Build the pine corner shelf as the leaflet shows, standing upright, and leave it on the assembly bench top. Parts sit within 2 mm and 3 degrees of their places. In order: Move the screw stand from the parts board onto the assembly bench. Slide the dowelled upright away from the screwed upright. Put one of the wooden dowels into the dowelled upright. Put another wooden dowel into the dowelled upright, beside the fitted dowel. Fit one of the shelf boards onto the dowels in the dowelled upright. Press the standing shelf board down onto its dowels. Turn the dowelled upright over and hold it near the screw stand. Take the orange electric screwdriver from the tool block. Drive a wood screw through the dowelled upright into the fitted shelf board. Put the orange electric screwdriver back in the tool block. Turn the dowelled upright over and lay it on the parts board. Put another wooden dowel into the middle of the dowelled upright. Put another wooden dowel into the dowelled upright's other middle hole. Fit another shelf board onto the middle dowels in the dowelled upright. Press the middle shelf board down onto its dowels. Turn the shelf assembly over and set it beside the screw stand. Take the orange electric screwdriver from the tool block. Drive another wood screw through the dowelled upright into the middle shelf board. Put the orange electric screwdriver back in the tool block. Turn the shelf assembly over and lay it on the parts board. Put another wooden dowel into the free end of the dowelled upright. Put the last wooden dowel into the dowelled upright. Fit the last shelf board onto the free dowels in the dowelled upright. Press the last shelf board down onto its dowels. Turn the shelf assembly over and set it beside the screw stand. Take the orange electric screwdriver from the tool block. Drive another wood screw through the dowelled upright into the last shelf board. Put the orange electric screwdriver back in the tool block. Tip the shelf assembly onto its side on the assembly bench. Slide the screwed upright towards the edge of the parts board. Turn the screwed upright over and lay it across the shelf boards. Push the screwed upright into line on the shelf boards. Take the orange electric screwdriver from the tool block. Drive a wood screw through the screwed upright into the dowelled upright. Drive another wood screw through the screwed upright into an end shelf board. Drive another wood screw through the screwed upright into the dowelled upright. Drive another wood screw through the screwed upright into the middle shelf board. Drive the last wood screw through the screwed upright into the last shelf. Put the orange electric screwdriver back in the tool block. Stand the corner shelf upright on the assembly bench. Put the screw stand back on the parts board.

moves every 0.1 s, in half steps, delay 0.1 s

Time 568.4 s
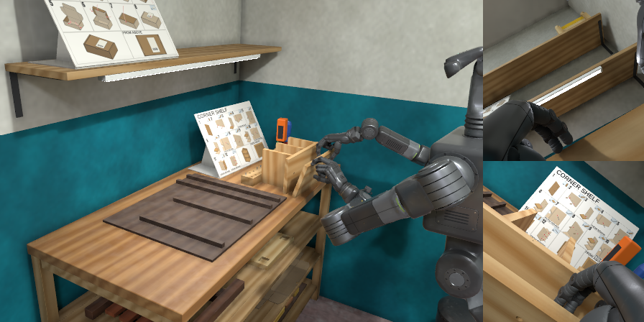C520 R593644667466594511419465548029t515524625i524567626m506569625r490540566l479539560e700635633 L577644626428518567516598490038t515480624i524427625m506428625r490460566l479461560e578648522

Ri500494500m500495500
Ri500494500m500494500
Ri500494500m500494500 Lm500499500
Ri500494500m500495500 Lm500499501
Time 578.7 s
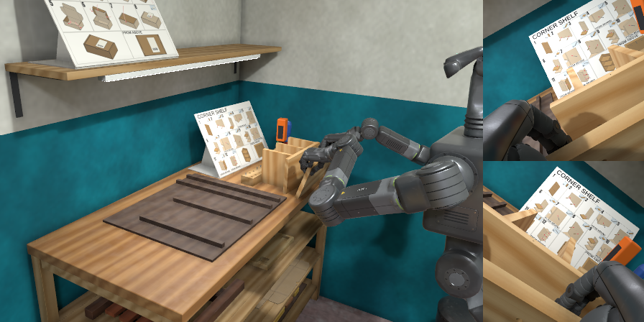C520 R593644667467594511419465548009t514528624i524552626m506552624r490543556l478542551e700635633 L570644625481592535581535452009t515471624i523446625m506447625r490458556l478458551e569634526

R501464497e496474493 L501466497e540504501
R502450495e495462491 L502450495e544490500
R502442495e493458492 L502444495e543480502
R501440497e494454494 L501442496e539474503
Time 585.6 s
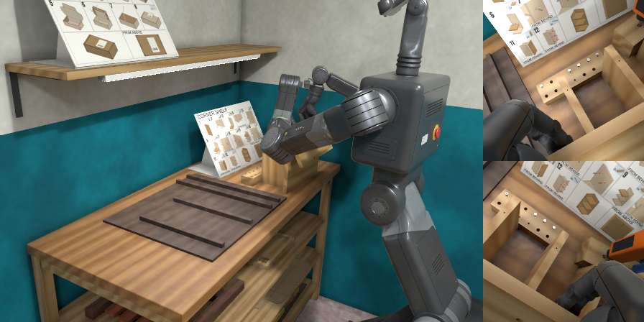C520 R578616681535588468428547551009t515528624i524552626m506552624r490543556l478542551e651589671 L551616641550586491572453449009t515471624i524447625m506447625r490457556l478458551e532600564

R467510522488500485500e437482501 L465508522488500483500e487452517
R472512516488500483500e441474501 L472512518488500483500e494456519
R477512514490502482500 L479514513490500484500e500464519
R484510510493502486500 L482510508493500486500e504472518
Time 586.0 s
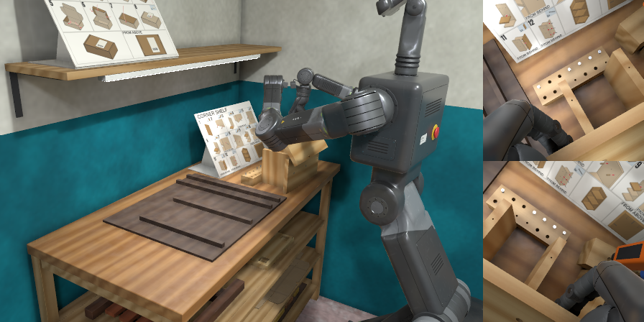C520 R571619687544580460434559546009t515528624i524552626m506552624r490543556l478542551e638585672 L544618647560579483566440454009t515471624i524447625m506447625r490457556l478458551e529590567

R491504503495500491500 L491504503495500491500e505480513
Rm497473479
hold
L501496496
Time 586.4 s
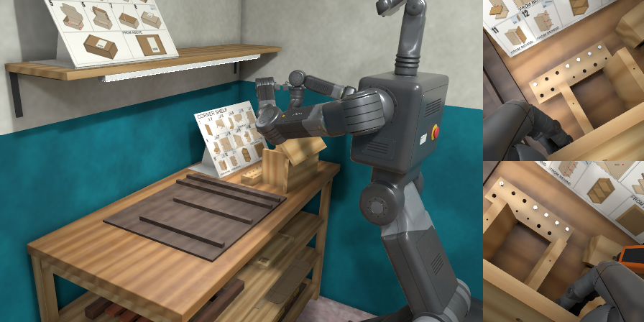C520 R569620688550575457438566543009t515528624i524552626m506552624r490543556l478542551e632583671 L542620648565574480562434456009t515471624i524447625m506447625r490457556l478458551e530586569

hold
hold
R499498496
R499498496 L499498496
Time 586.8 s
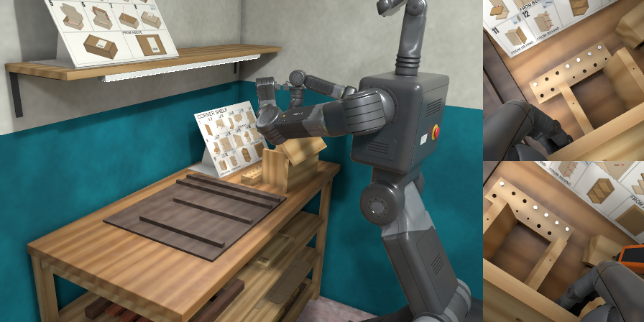C520 R569620688550575457438565543009t515528624i524552626m506552624r490543556l478542551e632583671 L542620648564574481562435456009t515471624i524447625m506447625r490457556l478458551e530586569

hold
L501496496
hold
L501496496
Rt511549473i492471482m498476482 Lt506453474i494523488m497525483r499500499
R501496497502502499500t510542480i493475486m498479485l500501499 L502496495501502497500t504459480i495520490m498522486r499499499
Rt509535486i494478489m498482488r500501499 Lt503465486i496516493m498519489l500499499e496492501
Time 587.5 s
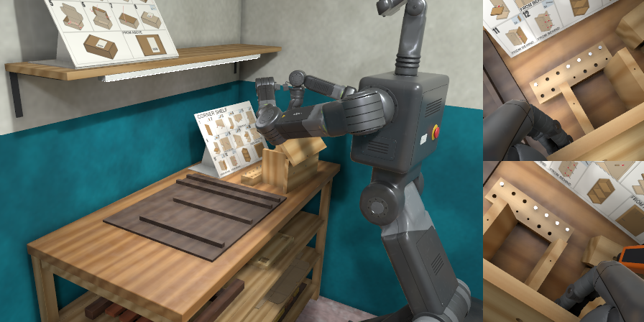C520 R569621688550575457438565543009t515528624i524552626m506552624r490543556l478542551e632583671 L542620648564574481562435456009t515471624i524447625m506447625r490457556l478458551e530586569

Rt508528491i495482491m499485491 L501496497499500498500t501473491i498513495m498515492r500499499
R497498499t507524493i496485493m499488493 L497500499t501478493i498510496m499513493e494482502
R494504500t506523494i496487494m499489494 L494506502t500479494i497508497m498511494e497484503
R489508504502500499500t506522494m500491494r500499500l500499501 L491510503t500480494i498507497l500501501e499488503
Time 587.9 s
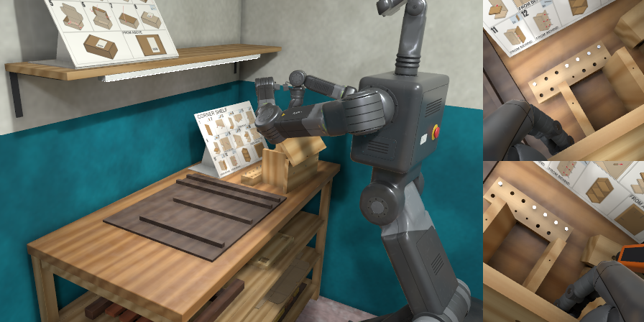C520 R569621688549576457439565544010t515526625i524550625m505551623r490544555l478542550e632583671 L542620648565573480561434456010t515473625i525447625m509448625r490456555l478457550e529585569

R489510504t506521495i495489495m501491495 L489512504t500481494i499506497m498509495r500501501e502488506
R489512504t505520495i498490496m499492495r500500501 L489512504t500482495e504490505
R489514504t504519495i499491496l501500500 L489512504t500483496i498506498m500509496e504490505
R490514501t504518495m498492495 L491514503t500484496l501500500e504492505
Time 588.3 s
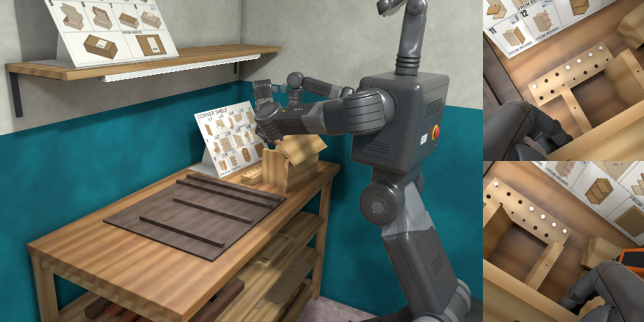C520 R567623690550575457439565544011t515525625i522551625m507552624r490543555l478542551e629583670 L540623650565573480561434456011t515472624i525446625m505447625r490457556l477458551e528582569

R490516501t504518496i499490496m499492495 L490514501t500485496i498508497m500509495e502492506
R492516501t503517496 L492516503t500486497m498510494e504492505
R492516503m499491495 L492516503e506494504
R494512502 L494512502e506496504
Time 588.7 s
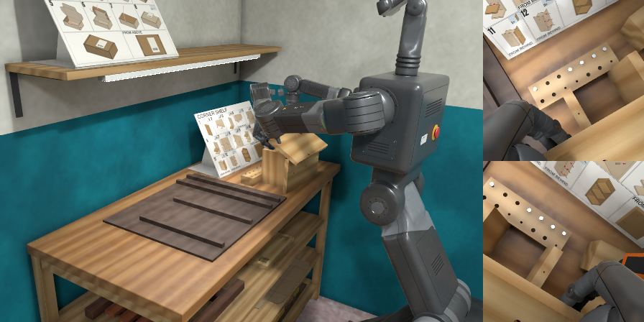C520 R565627691550575457439566544012t516525625i524552626m507553624r490544556l478542551e626584669 L538626651566573480560433456012t515472625i525445626m506446626r490457556l478458551e529581570

R496506499m499493496 Lt500484496m500508495
Ri497490496 L499504498i498508497m501508496
hold
hold
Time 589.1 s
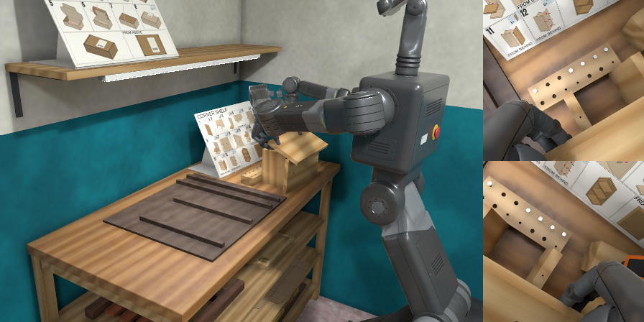C520 R564628691551575457440566544014t516523625i524552626m506552624r490544556l478542551e625583669 L537627651566572480560433456013t515474625i525445626m506447625r490457556l478458551e529580571

R497506499t501518496i498492497m500495497 L498508501t500485496i498506498m499507496
R496512501t501517497m500495498 L496512501t500486497
R494514502t501516497i498493497m500496498 L495516504t500487497i498505498m499506497e504494505
R495514504t501516497m499497499 L495516504m499505497e504492505
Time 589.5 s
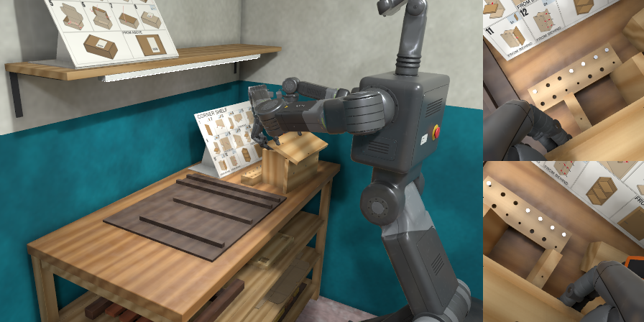C520 R564629692551575457440566544015t516522625i524553626m507552624r490544556l478542551e624584668 L537628652566572480560433456014t515475625i525445626m507447625r490457556l478458551e530580572

R498510501 L498512501501502504500
Ri498491497 Lt500486498m499504498
Rt501517497m500497498r500499500l500500501
Ri498491497 L501502497t500486498
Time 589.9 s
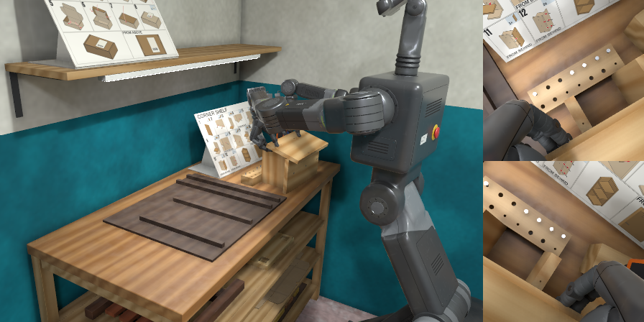C520 R563631692551575457440567544018t516521626i524555626m506552624r490544556l478542551e623584668 L536630652566573479560433456016t515477625i524444626m506447626r490457556l478458551e531578573

Rm500498499 Ll500500501
Rt500516497r500500501 Lt500486497r500500501
Rt500512498i498493498 Lt500490498i499505499m500503498
R502504499t500504499i499497499m500499499r499500500 L503504497t500496500i500502500m500501500r500500499
R502506499t500499500i500501500m500501500r500500499 L503506497t500501500i500499500m500499500r500500499l500500499
Rt500499500 L503506497t500501500m500499500e496496495
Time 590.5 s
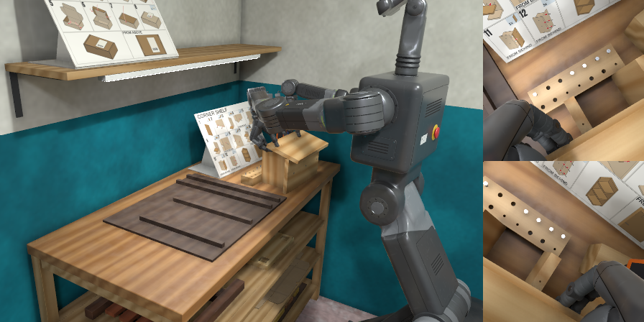C520 R563631692550575457440566544020t515519625i524556627m506553624r490543557l478542552e623584668 L536631653565573479560433456019t514478626i525442627m506447626r490457556l478458552e531578573

R501504497t500499500i500502500m500502500 L501504497t500501499i499499499m500498499e497492499
R501502497t500499500i500502500m500503500 L501502497t500501500i500498500m500498500e501494502
R501502497t500497499i500506499m500508500r500499501l500499501 L501504496t500504499i500494499m500493499r500501502l501500501e501496502
R501502497t500495499i501518498m500516500r500499504l501498503 L501504496t501507499i500485498m500482499r500503503l501502503e501496502
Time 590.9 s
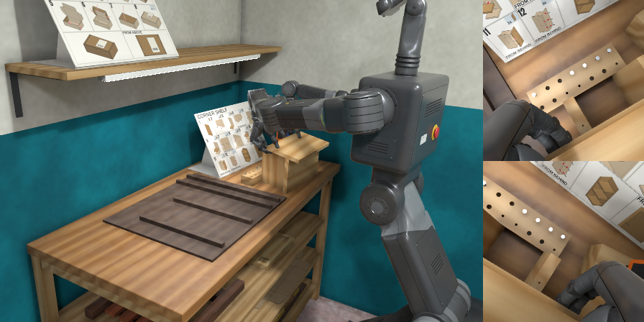C520 R563633693550575457439566545026t516517625i524559627m506556625r490543556l478542552e624585668 L536632653565573479561434456024t514480625i524439626m506444626r490457556l477458551e530578572

R501504496t500492499i501523497m500519501l500500503 L499504496t501511499i500479498m500479500r500502506l501502506e503496501
R501504496t500496500i499515499m500515501r500499507l500500504 L501502497t501506500i499480498m500485500r500501504l500501504e505496502
R501504497t499500500i498505500m500508500l500499502 L499502498t500501500i498487498r500500503l500500502e505492502
R499502498t500504500i499498501r500499505l500500503 L501502497t500495500i499499500r500500502l500500502e505494502
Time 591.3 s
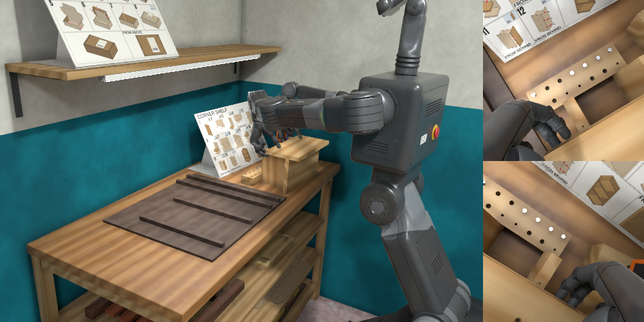C520 R563634693550576457439565545052t515510625i524580625m506575626r490541562l478541555e624585668 L536634653565573479561434456054t515490624i524417624m506423625r490460561l478460556e530577572

R499502498t500505500l500500502 L501502496t500495500i500506502r500500502e503496503
Rt500504500 L501502496i501508502r500500502
Ri500499500l501499502 Lr500500502l501500502
R501498496 Lr500500502
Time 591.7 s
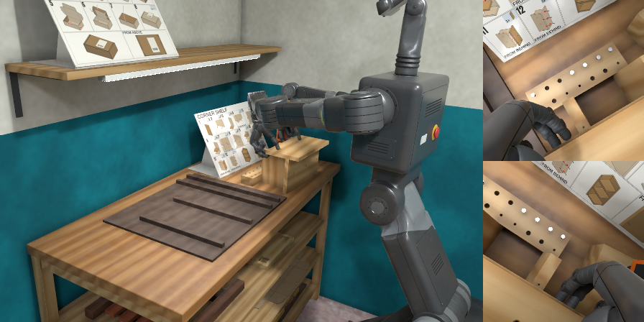C520 R563635693550576457439565545047t515515625i524578625m506577625r490540566l478540558e624586668 L535635653565573479561434456047t515485624i524422625m506423625r490460564l478460558e530576572

Lr500500502
hold
hold
Ll500501501
hold
L502496495
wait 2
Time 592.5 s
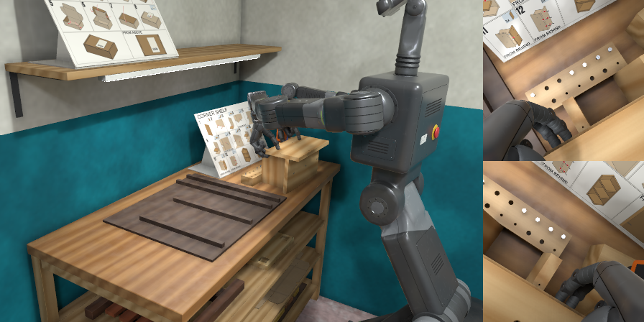C520 R563635693550576457439565545046t515516625i524577625m506577625r490540566l479539559e624586668 L536634653565573479561434456047t515484624i524423625m506423625r490460566l478461560e530576572

hold
R491492503 L491492503503500501500
R482482510501500504500 L482484508503500503500
R485462505505500509500 L486464507507500508500
R497444499512502515500 L497444499510500516500
